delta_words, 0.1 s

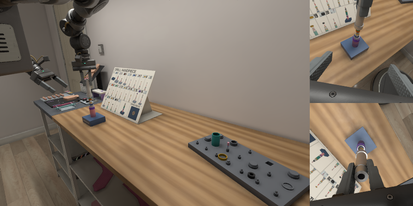R -364 168 902, 0 100 0, -93 0 -36, 23. L -507 180 883, 74 68 -1, -2 0 -100, 110. Camera 390, -2 31 95, 100 5 0

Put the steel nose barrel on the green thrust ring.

R down 22 tipaway 0 close 23 L right 0
